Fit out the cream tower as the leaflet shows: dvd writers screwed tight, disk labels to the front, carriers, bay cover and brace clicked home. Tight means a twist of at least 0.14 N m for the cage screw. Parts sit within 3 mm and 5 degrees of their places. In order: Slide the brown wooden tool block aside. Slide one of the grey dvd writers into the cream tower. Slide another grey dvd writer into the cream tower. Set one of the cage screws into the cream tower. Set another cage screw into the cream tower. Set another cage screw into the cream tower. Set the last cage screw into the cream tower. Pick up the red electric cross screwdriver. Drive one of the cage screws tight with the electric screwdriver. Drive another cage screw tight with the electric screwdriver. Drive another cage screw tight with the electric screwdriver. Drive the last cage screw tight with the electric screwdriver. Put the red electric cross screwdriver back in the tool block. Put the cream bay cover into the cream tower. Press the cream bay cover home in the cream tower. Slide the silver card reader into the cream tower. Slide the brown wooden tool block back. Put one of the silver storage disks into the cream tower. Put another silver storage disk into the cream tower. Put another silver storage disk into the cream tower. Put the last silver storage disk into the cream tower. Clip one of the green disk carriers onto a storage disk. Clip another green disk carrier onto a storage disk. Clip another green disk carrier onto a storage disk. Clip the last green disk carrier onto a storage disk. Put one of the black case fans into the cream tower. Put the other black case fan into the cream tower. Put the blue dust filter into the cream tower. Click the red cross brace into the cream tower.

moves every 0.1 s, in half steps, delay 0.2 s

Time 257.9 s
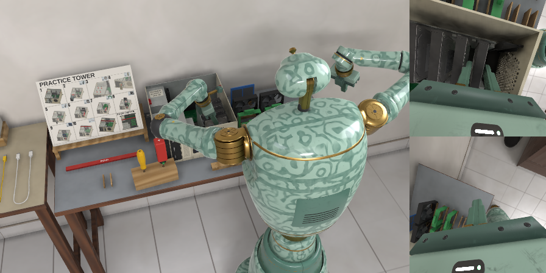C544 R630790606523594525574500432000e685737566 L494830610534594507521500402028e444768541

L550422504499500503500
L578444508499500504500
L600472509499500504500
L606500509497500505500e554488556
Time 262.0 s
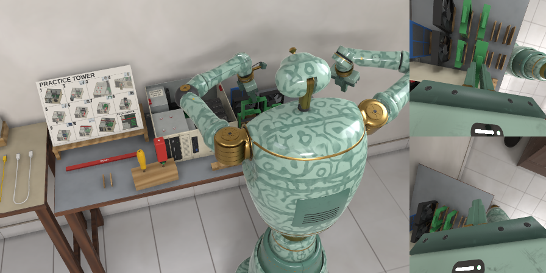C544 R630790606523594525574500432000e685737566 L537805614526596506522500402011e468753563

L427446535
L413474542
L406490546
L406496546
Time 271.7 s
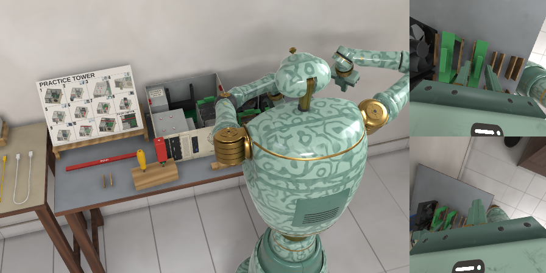C544 R630790606523594525574500432000e685737566 L570838621526596505521500402025e504771570

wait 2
L500468500
L500438500
L489422499
L477416499e467446509
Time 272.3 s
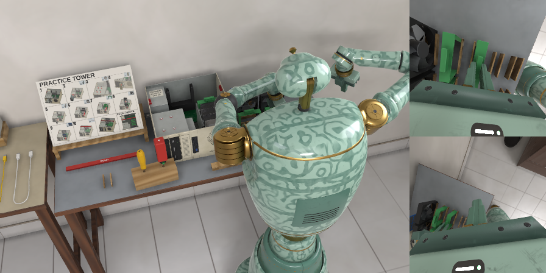C544 R630790606523594525574500432000e685737566 L571835621526596505521500402011e504770570

L461410502
L448408502
L442408502
L438412504
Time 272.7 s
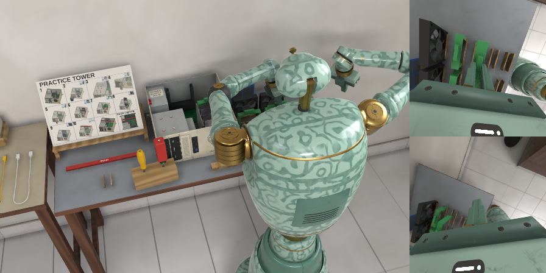C544 R630790606523594525574500432000e685737566 L566817622526596506522500402011e496759572

L434416505498500501500
L428424505
L415434505
L405450506
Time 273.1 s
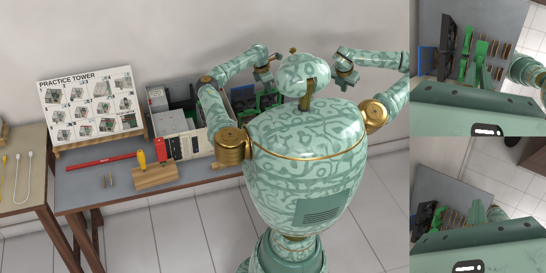C544 R630790606523594525574500432000e685737566 L553799623526596506521500402011e486749570

L399468508
L396482509
L393494508
L393500508
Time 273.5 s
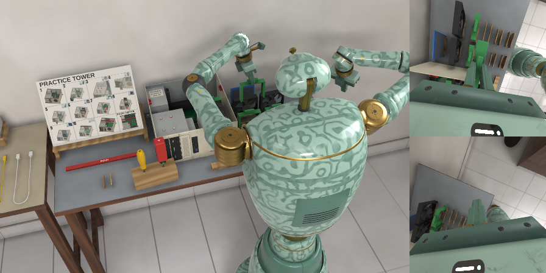C544 R630790606523594525574500432000e685737566 L536788625526596505521500402011e474744566

L393502508
L395506507
L397514507499500503500e470504480
L407522506
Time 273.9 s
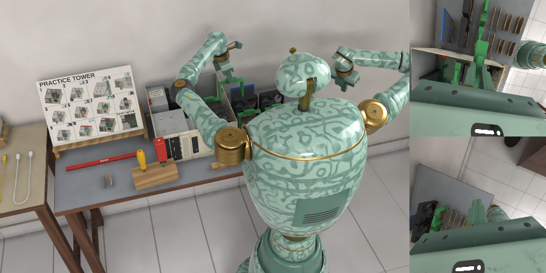C544 R630790606523594525574500432000e685737566 L510787627526596505521499402011e463745560

L439536506
L470548504
L490534501
hold
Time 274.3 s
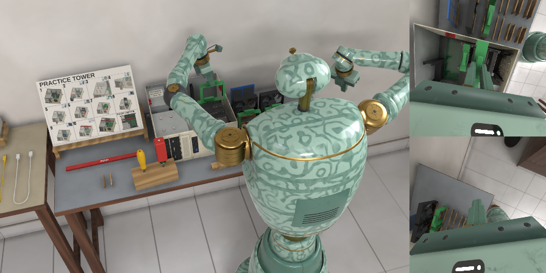C544 R630790606523594525574500432000e685737566 L491792629526597504521499402011e458748557

hold
hold
hold
hold
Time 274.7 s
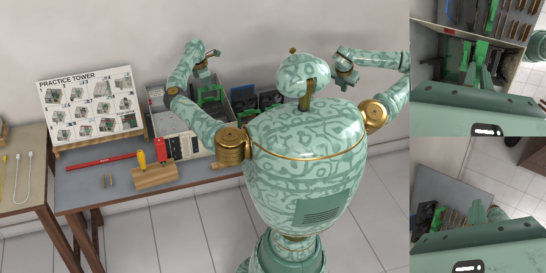C544 R630790606523594525574500432000e685737566 L489797629525597505521499402011e458750557

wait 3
L502510499
L502520499501498502500
L500520500
L500514500501500502500
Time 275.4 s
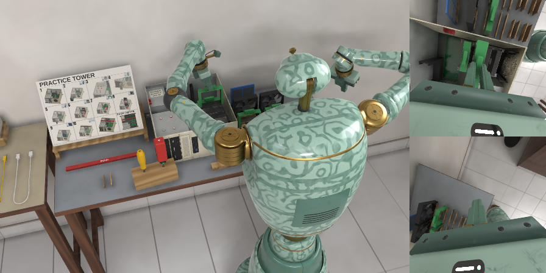C544 R630790606523594525574500432000e685737566 L490799629525597505521499402011e458751557

L499512498
L501512497
L499508498
hold
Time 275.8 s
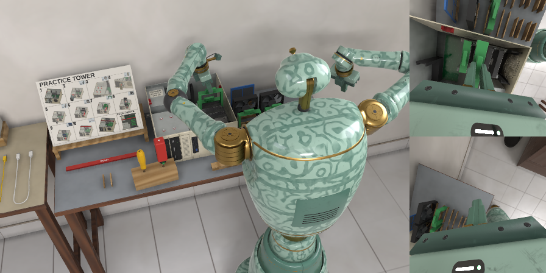C544 R630790606523594525574500432000e685737566 L490802629524597505522500402011e458753557

hold
hold
L502506499
L502518499
L502536499
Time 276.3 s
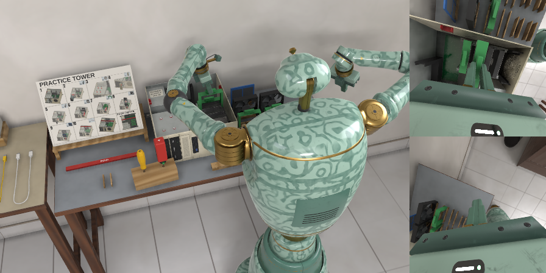C544 R630790606523594525574500432000e685737566 L489803629524597505522500402011e457753557

L501548497
L499552498
L499556498
L500558500
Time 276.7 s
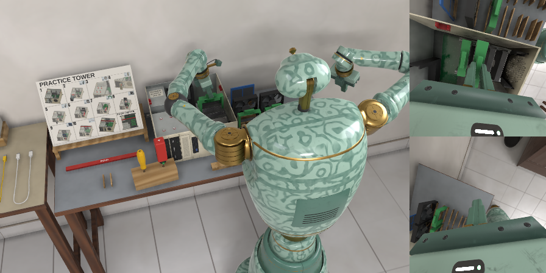C544 R630790606523594525574500432000e685737566 L490810629524597505522500402011e458757556

L500558500
L500558500
L501554497
L501550497
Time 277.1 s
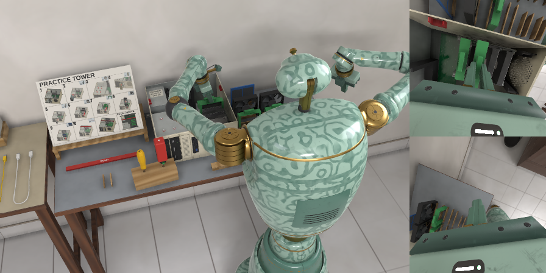C544 R630790605523594525574500432000e685737566 L490816629525597506522501402011e458761556

L502548499
L502538499
L502524499
L502516499
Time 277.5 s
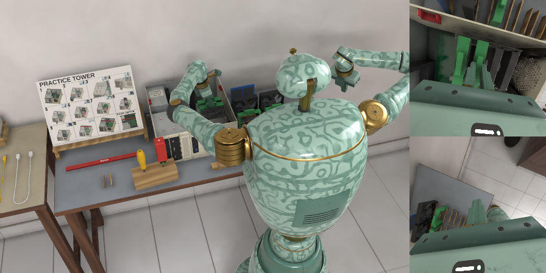C544 R630790605523594525574500432000e685737566 L490822629525597506522500402011e459764556

L502508499
L502498499
L502490499
hold
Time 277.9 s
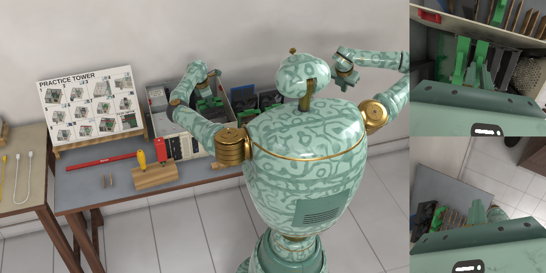C544 R630790606523594525574500432000e685737566 L490822629525597506522500402011e459764556

L502490499
hold
hold
hold
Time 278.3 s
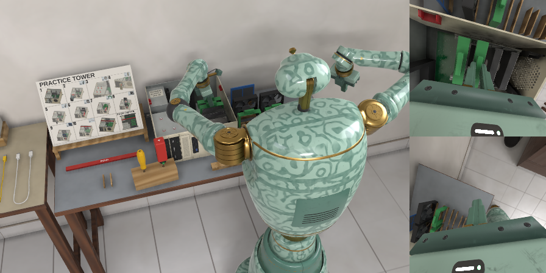C544 R630790606523594525574500432000e685737566 L490822629524597505522500402011e459764556

L502502499
L502506499502500499513
L501506497
hold
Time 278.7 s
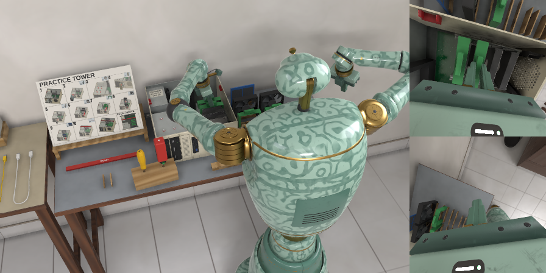C544 R630790606523594525574500432000e685737566 L490822629524597505522500402011e459764556

hold
L500496500e501490504
L500472500
L506446500500500500510
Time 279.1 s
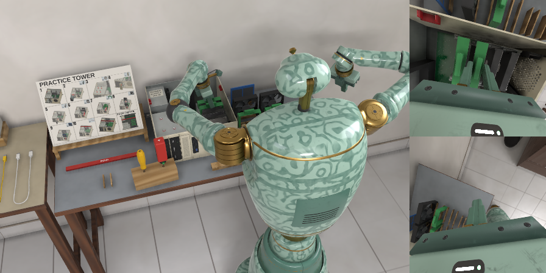C544 R630790606523594525574500432000e685737566 L490822629524597506522500402024e459764556

L535444499
L568456501499500498500
L590476504
L599494505
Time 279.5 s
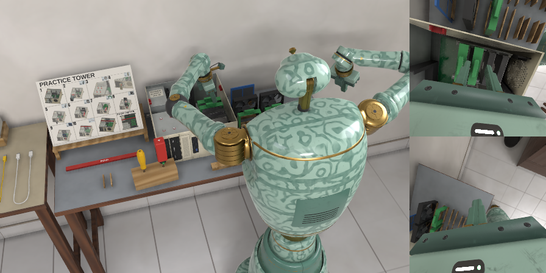C544 R630790606523594525574500432000e685737566 L495812629524597506522500402034e459759557

L600512503
L595530502
L587548503
L575560503501500497500
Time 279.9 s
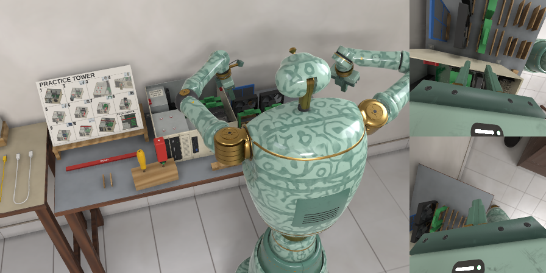C544 R630790606523594525574500432000e685737566 L516813630524597505522500402034e467758562

L557558500
L538546500
L519524500e516506505
L506506500
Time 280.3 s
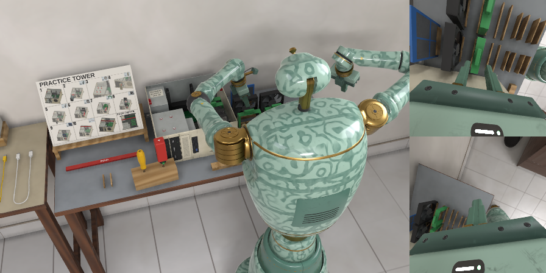C544 R630790606523594525574500432000e685737566 L531825630525597505522499402034e478765566

hold
hold
hold
hold
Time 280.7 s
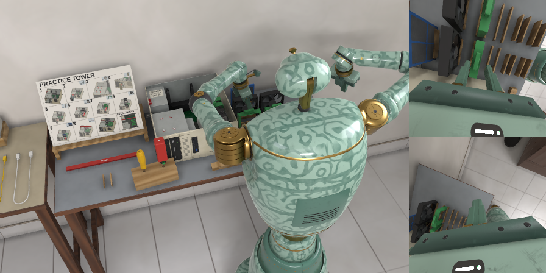C544 R630790606523594525574500432000e685737566 L533827631525597505522500402034e480766567

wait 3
L503524501499502498500
L505546503
L505552503
L504542501
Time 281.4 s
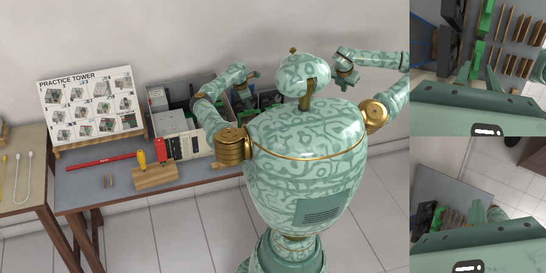C544 R630790606523594525574500432000e685737566 L533830631526596505521499402034e481767567

L502524499
L502506499
hold
L499500498500500500466
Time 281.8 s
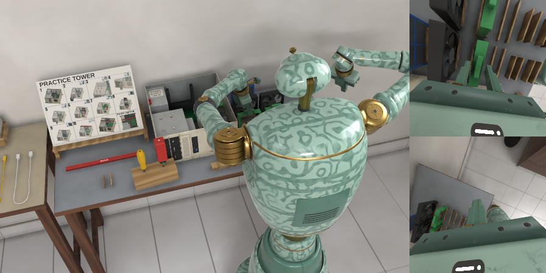C544 R630790606523594525574500432000e685737566 L534838631526596505521499402034e484772566

hold
hold
hold
hold
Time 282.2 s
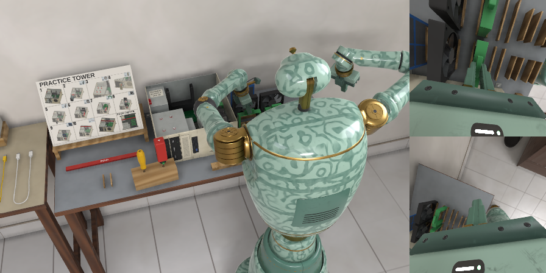C544 R630790606523594525574500432000e685737566 L534838631526596505521499402011e484772566

hold
L500470500
L500438500
L501416497
L501408497
L500400500
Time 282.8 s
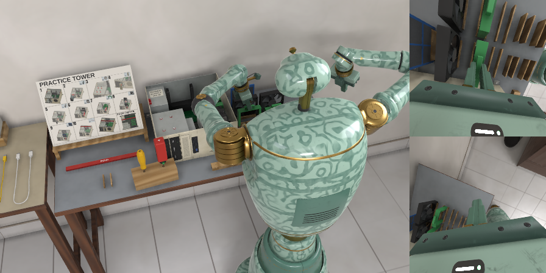C544 R630790606523594525574500432000e685737566 L534829631526596505521499402011e482769567

L499394498e492438507
L495392497e491434503
L488394496
L469402489
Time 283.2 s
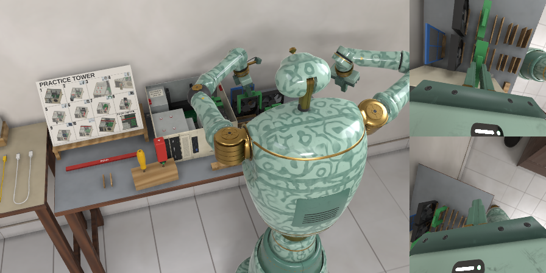C544 R630790606523594525574500432000e685737566 L534810631526596505521500402011e479757568

L446416482500500500500
L420448476
L404478471
L397496469498500501500
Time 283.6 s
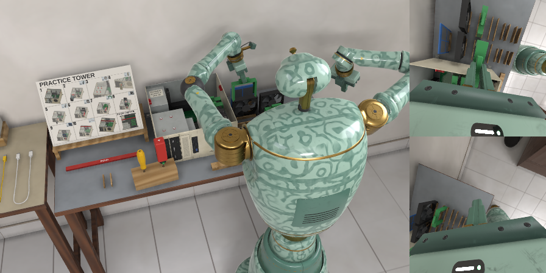C544 R630790606523594525574500432000e685737566 L527790629526596506521500402011e473746566

L397504469
L401512470
L409524473
L439540482
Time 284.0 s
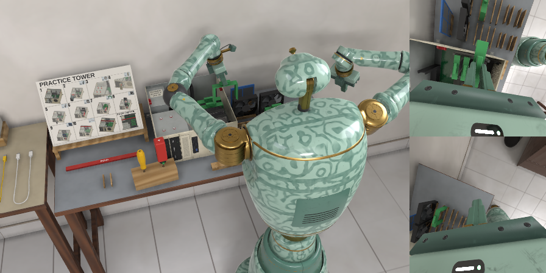C544 R630790606523594525574500432000e685737566 L503788623526596506521500402011e458746557

L470550491
L491532497
L497510499
hold
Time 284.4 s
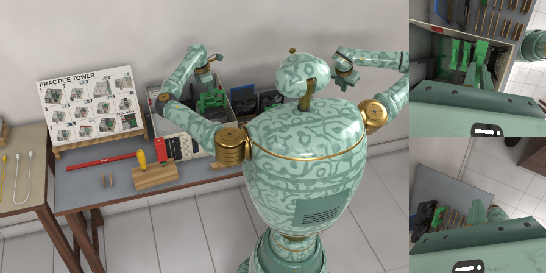C544 R630790606523594525574500432000e685737566 L492796620526597505521499402011e450751550

hold
hold
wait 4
L500508500499498503500
L500518500499496503500
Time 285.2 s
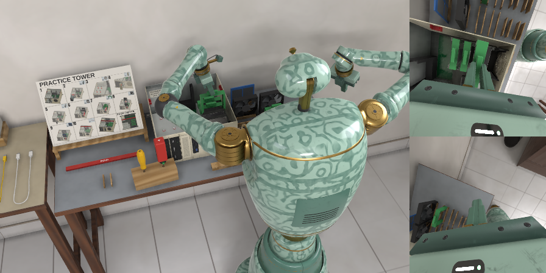C544 R630790606523594525574500432000e685737566 L492797619526597505521500402011e450752550

L501520497
L499514498
L499512498
L500512500
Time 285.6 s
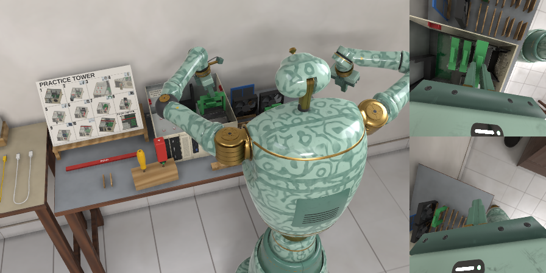C544 R630790606523594525574500432000e685737566 L492800619524597505523499403011e450753550

hold
hold
hold
L502508499500502500500
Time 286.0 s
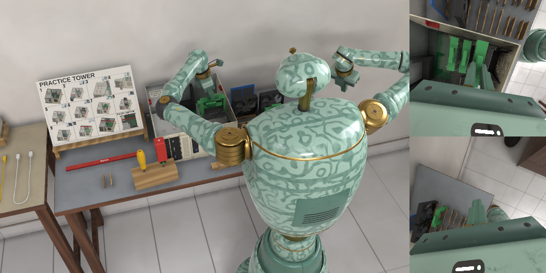C544 R630790606523594525574500432000e685737566 L492802620524597505523499403011e450755550

L502520499
L502534499e499510498
L501546497
L499552498
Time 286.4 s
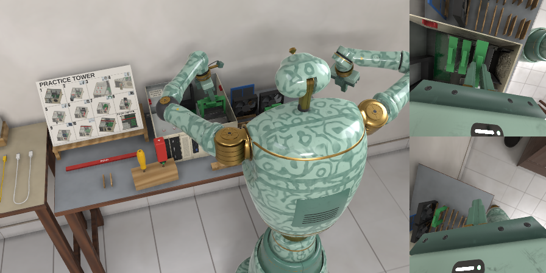C544 R630790606523594525574500432000e685737566 L492804620524597504522499402011e450756550

L499554498
L499556498
L500556500
L500556500
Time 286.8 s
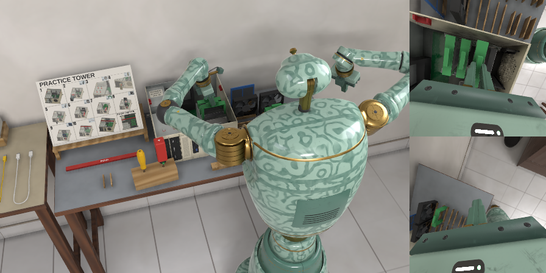C544 R630789605523594525574501432000e685737566 L492813619525597506522500402011e450759550

L499550498
L499548498
L499546498
L501536497
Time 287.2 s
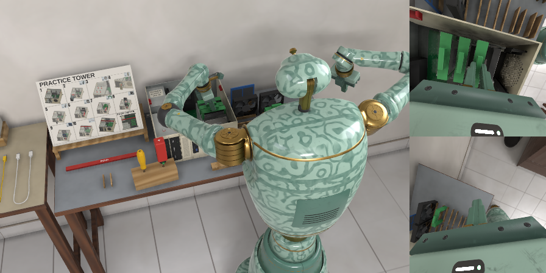C544 R630790605523594525574500432000e685737566 L492820619525597506522500402011e451763549

L501524497
L502516499
L502506499
L502498499
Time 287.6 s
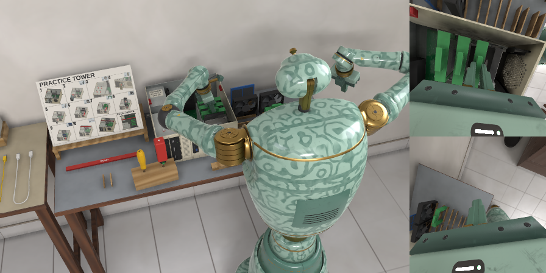C544 R630790605523594525574500432000e685737566 L492822619526596506522500402011e451765549

L501490497
L501490497499500503500
hold
L500494500
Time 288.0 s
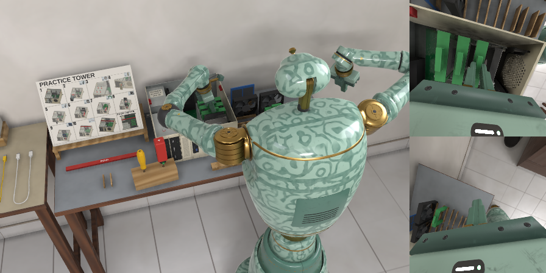C544 R630790606523594525574500432000e685737566 L492822619525597505522499402011e451764549

hold
hold
L500500500
L499506498500500500513
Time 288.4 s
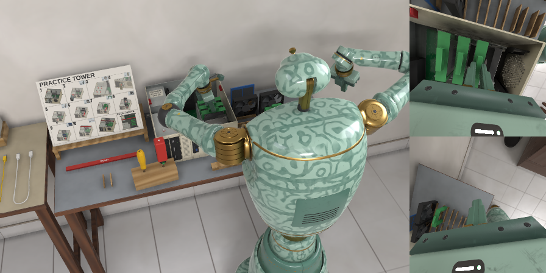C544 R630790606523594525574500432000e685737566 L492821619524597504522499402011e451764550

hold
hold
hold
L502496499
